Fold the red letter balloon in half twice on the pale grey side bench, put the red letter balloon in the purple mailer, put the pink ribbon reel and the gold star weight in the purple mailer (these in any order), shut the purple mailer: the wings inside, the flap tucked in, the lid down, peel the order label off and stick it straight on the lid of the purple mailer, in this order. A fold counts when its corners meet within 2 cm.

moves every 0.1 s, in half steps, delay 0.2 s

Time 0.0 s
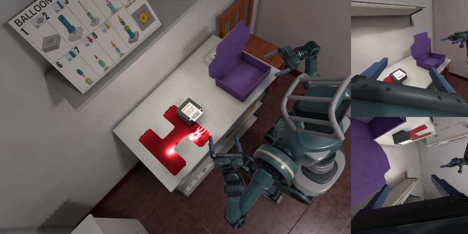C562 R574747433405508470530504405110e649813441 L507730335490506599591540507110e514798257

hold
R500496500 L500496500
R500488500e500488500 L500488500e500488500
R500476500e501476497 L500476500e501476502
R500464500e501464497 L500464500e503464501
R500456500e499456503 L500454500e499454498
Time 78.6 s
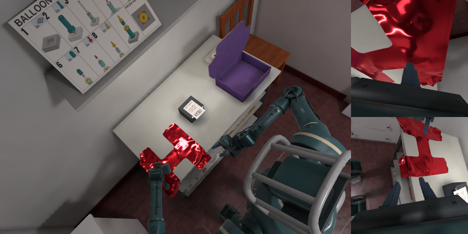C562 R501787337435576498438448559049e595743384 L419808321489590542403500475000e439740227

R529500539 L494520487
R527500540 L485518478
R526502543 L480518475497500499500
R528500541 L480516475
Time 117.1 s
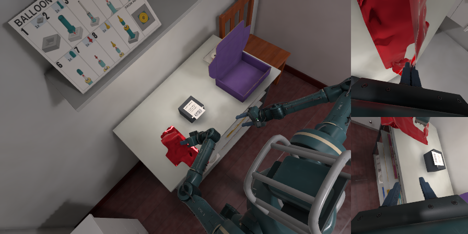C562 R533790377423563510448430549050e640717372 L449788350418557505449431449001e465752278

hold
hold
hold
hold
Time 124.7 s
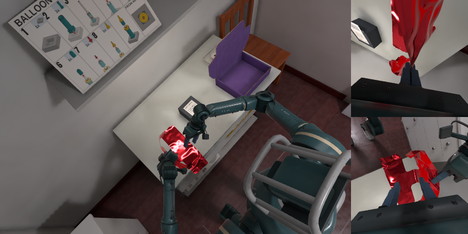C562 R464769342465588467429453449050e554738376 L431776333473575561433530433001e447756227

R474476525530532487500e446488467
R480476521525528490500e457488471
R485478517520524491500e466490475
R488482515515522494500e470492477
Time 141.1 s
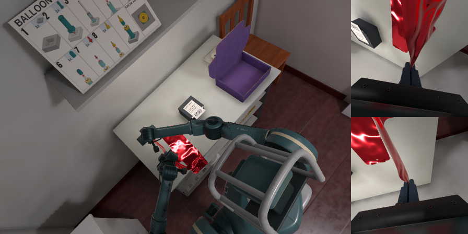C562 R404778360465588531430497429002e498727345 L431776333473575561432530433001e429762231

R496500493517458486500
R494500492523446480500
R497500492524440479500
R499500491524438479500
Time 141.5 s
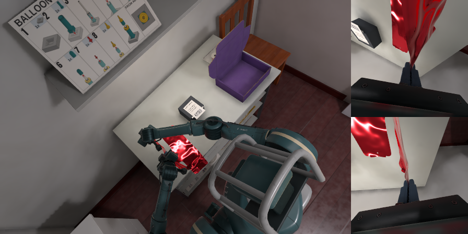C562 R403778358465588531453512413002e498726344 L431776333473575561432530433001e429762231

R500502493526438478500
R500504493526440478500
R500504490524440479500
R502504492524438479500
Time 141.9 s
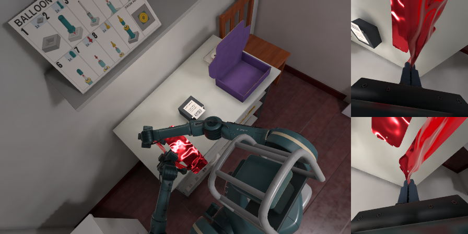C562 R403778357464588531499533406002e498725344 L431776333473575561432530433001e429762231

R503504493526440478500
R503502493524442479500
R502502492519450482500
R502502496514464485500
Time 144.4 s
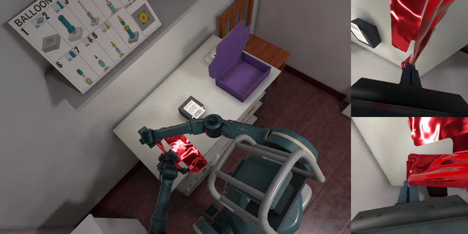C562 R405778359465588531548545425004e499724348 L432776333472575560432528432001e429762233

R517500536477558523500e522520533 L526508509481504515500
R521506534475562524500 L529510511478504517500
R522508533474560525500 L531510513475504520500
R527512533475556524500 L533514516472504523500
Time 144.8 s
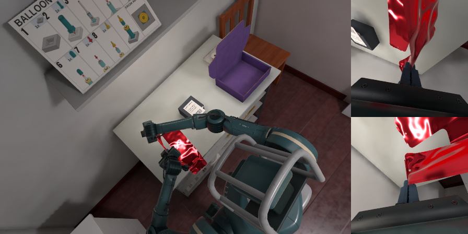C562 R408777365464589529512536407002e503727354 L434776337465577554429516432001e429761243

R532516536474554522500 L537518523470504527500
R535520537476552521500 L540522526470504530500
R536524536479546519500 L538526527469504533500
R536530536481536515500 L537530526469504533500
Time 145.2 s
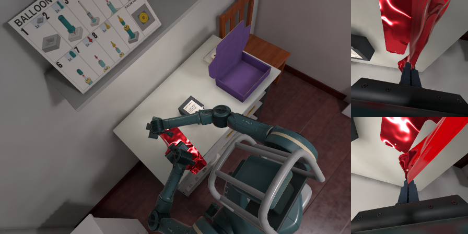C562 R414780371462588528469516406001e511733363 L440779342452578540427489433001e433759259

R537534533485528513500 L537534526471504532500
R535538530490522510500 L536538524474502530500
R530538526493514507500 L532540522477502527500
R525542522493508504500 L527542518480502523500e543496546
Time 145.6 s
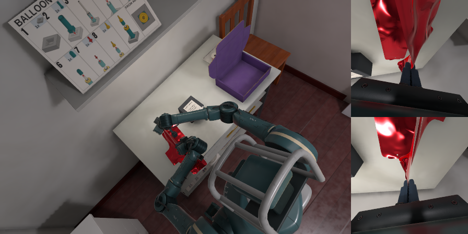C562 R422787377459587527445500416001e520739369 L447785348435572525431459440001e442758274

R520546518 L523544516483502518500e541498535
R517546518498502501500 L519546514486500515500e541504528
R515544514 L518544512487500513500
R510526510 L514528507
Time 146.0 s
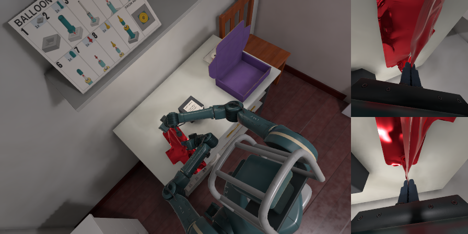C562 R427795382458587526441496419001e525744371 L452794352424563517439441447001e451757282

R503510505 L508512502497500502500
hold
hold
hold
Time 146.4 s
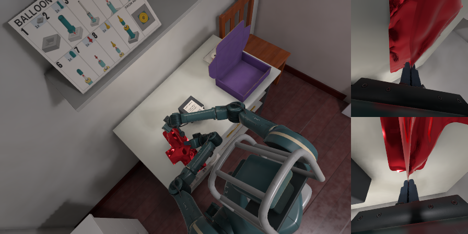C562 R428800383458587526441496419001e526746371 L454799353421560514442436450001e455758284

hold
hold
hold
hold
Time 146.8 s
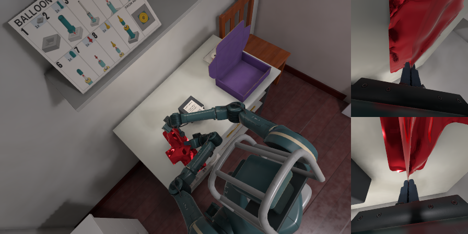C562 R428800383458587526441496419001e526746371 L454799353421560514442436450001e455758284

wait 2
R496498508499500503500 L499502506
R490498514 L496502512499496498500
R488498518497500502500 L496502515499494498500
R487498516 L496502515
R490498517498498501500 L496504515500496500500
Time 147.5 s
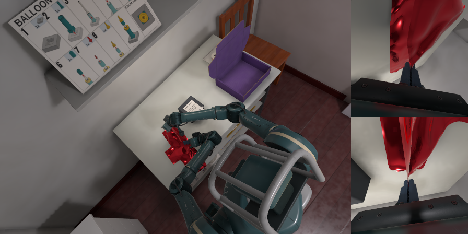C562 R427800385457587525441494419001e525745370 L453799355421560512443436449001e456758286

R490496517 L497504514500494500500
L498502508
hold
R497498502
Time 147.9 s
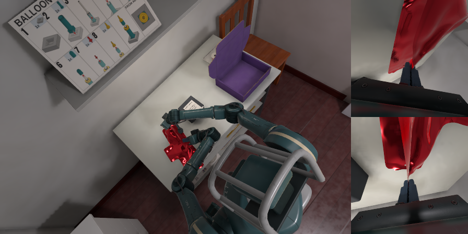C562 R426800388457587523442493419001e524744370 L451799358420560510445436447001e459757288

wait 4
R498498501
R500498500 L505504497497500499500
R510502500498502501500 L512508492496500501500
R521508498498504501500 L519514489495500503500
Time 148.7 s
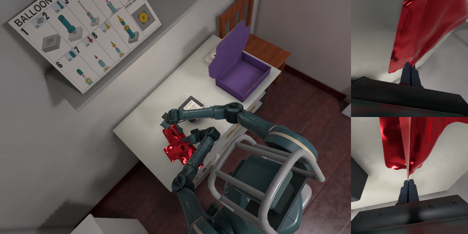C562 R425800388457587524442493419001e524744370 L451799358421560510445436447001e459757288

R523512499498504501500 L521516488493502504500
R521514498498504501500 L519518489493502504500
R516516499498504501500 L518520490493500504500
R513516498 L516520492493500504500
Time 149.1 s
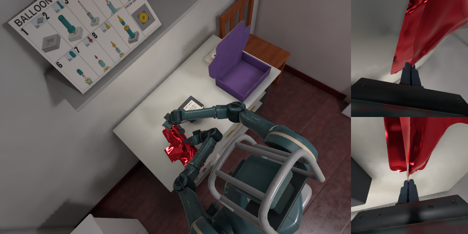C562 R429802387457587524440492420001e528747372 L454801357419558510446433450001e461758288

R512516499500502500500 L513520491493500504500
R512514499500502500500 L513520491495500503500
R507510500
hold
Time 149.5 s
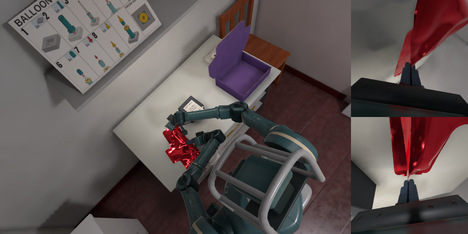C562 R432806387457587524439491422001e531749372 L456805356417555508448429452001e465759289

hold
L502504496
hold
hold
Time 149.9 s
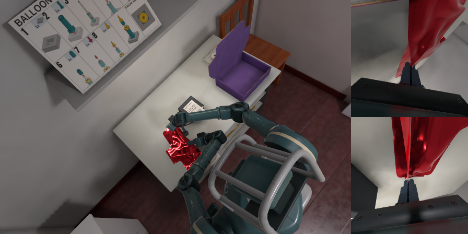C562 R433807386457587524438491422001e531749372 L457806355417555508449428453001e465760289

L502502496
R499498503500500500510
R499496503500500500506
R498496501500500500505
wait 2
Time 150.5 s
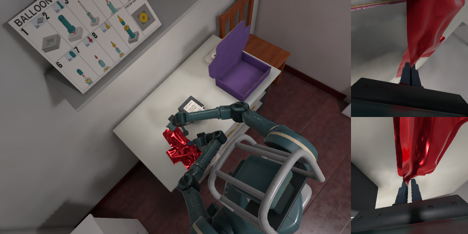C562 R433806387457587524438491422005e531749372 L458806355417555507449428453001e465760289

hold
R500500500500500500505
hold
R500496500500500500503
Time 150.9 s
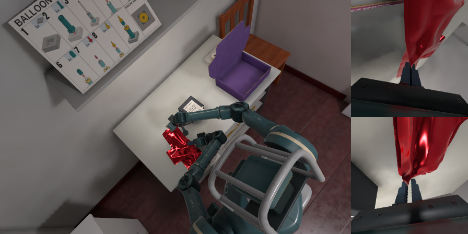C562 R433806387457587524438491422015e531749372 L458806355417555507448428453001e465760289

R501482502
R505466504500500500504
R507454503
R506450498500500500505
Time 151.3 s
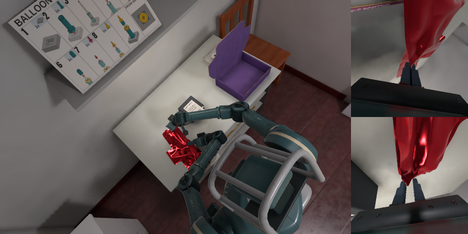C562 R433804387457587524438491422022e532747373 L458806355417555507448428453001e465760289

R508444494
R510444490
R509452492
R507466496
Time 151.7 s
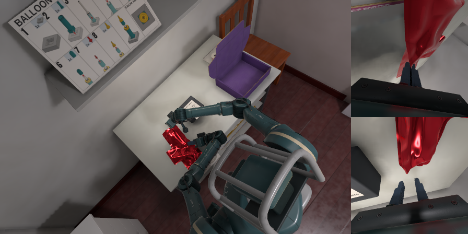C562 R435793386457587524438491422028e534744377 L458806355417555507448428453001e465760289

R502484496
R502494499500500500503
R500500500
hold
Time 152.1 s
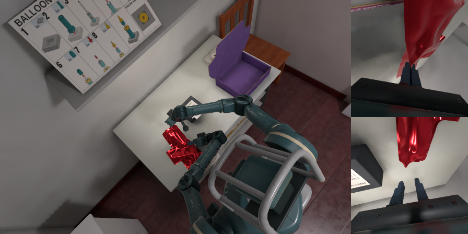C562 R436786385457587524438491422029e534742378 L458806355417555507449428453001e465760289

hold
hold
L500498500498500501510
L500498500498500501513
L500496500
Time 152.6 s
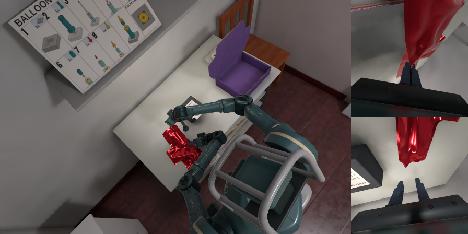C562 R436786385457587524438491422031e534742378 L458806355417555507449428453004e465760289

L500496500500500500509
L500496500
L503494501
L516486499
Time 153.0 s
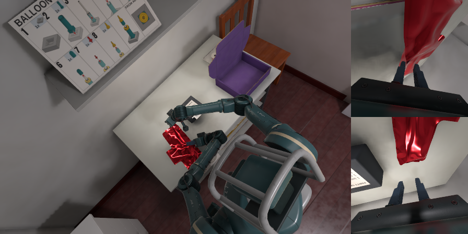C562 R436786385457587524438491422031e534742378 L458806355417555507449428453022e465759289

L532478498
L538472496501500497500
L533464495503502493494
L508442494508506480500e451480492
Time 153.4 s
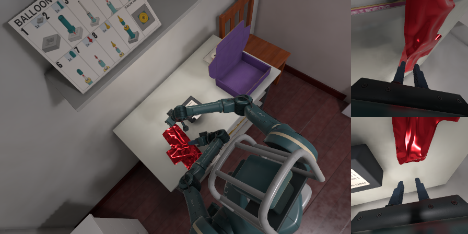C562 R436786385457587524438491422031e534742378 L463801355417555507448428453022e467759290

L482426491514508467488e413472479
L460432484526502460500
L450452476535494459497
L440466473542486459500
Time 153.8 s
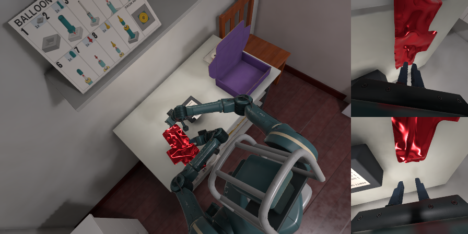C562 R436787385457587524438491422031e534742378 L461788353431570518433447448010e452756285

L437474470547480459495
L437484470547480456500
L438492472546480454500e456528392
L437502475545482455500e467526387
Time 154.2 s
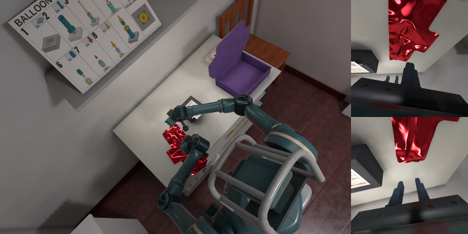C562 R436786385457587524438491422031e534742378 L449783346451579536430489429000e439762265

L439510478543484454500e480526385
L442518482542484452500e493524386
L446524484541484450500
L453532488539484447500
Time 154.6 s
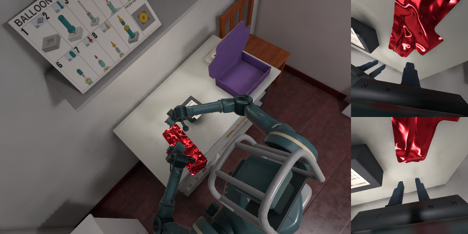C562 R436786385457587524438491422031e534742378 L436784341472577557445536425000e435767241

L459540494536484446500
L467546498535484445500
L474548501531486445500
L479542502526488456500
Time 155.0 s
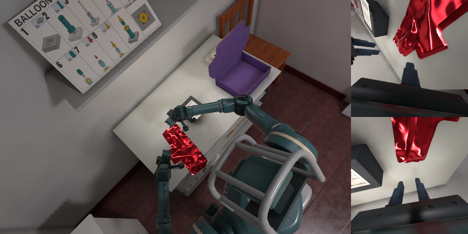C562 R436786385457587524438491422031e534742378 L427793339493566575475572435000e439771225

L482530502519490468500
L491516501510494483500
hold
hold
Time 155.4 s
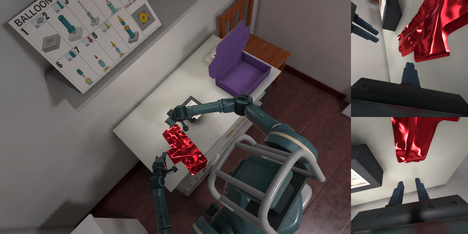C562 R436786385457587524438491422031e534742378 L423799340502554584499584446000e442773221

hold
L500500500
R500502500500498500496
R499508498505488497500 L506500501
R499516498514474493493 L513502501497502499500
R498524497523456487500 L523504502497504499500
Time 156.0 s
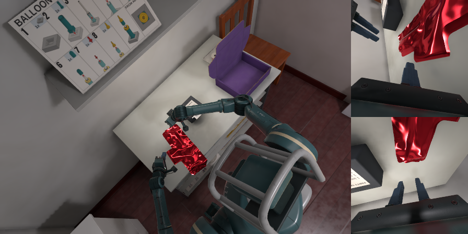C562 R436787385457587524439492421027e534742378 L424799340502554584498584446000e442773221

R498532497529444483494 L527504501497504499500
R497536495531438481500 L532506500497504499500
R498536494532438483494 L530504501497504499500
R498536494532436483500 L530504501497504499500
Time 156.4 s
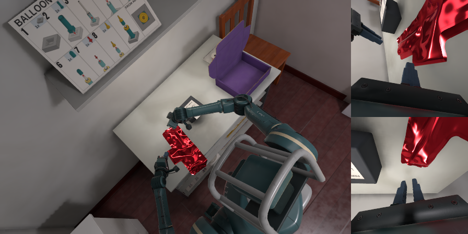C562 R435793385457587525470512405014e534741378 L428800340504556583497583444000e443774221

R498538494534436482493 L530504501498504501500
R497536495531438481500 L530506501498504501500
R497538495529440483500 L530508501496504501500
R498542497521458488500 L523514502
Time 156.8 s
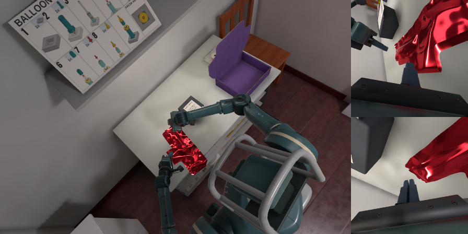C562 R435800383456586525517535408000e532740377 L435801340506557582495582443000e445776222

R500546500513478494500 L510524500
R500542500 L503530501
R499534498500498500500 L500528500
R502520499 L499526498
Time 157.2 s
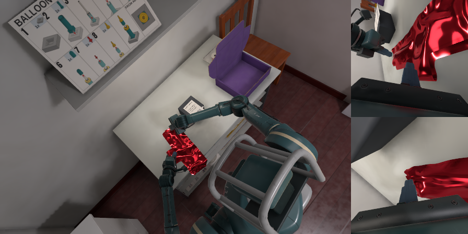C562 R435809383456586525543545422000e531742375 L439805341507559580495581441000e447777222

L496526498
R503514501 L491518497
L488506493
L484502491
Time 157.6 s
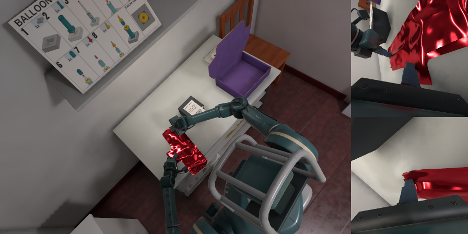C562 R434811383455586525543545422000e531743375 L438810340507559581495581441000e448777222

L484502491
L488502493
hold
hold
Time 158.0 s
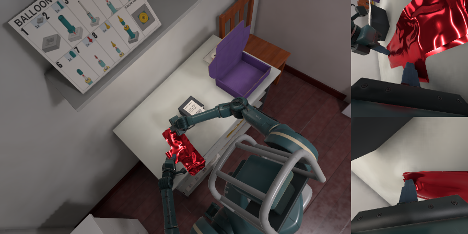C562 R434811383455586525543545422000e531743375 L436810338507559581495581442000e446776221

hold
L497484499
L495468496e483488492
L483472490e478484489
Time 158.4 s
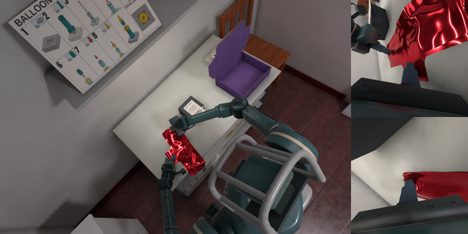C562 R434811383455586525543545422000e531743375 L435810338507559580495581441000e446776220

L475494485500502500500e484486487
L479514487
L488526493
L491532494
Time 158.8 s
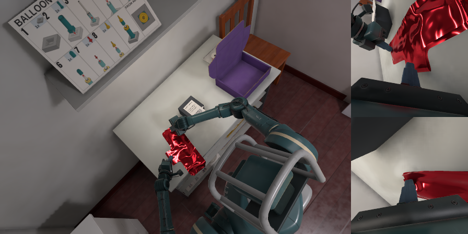C562 R434811383455586525543545422000e531743375 L431807335508559581494581442000e443773218

R503512501 L491526497
R503502501 L493506497
R503486501 L499488498
R503462501 L502466499
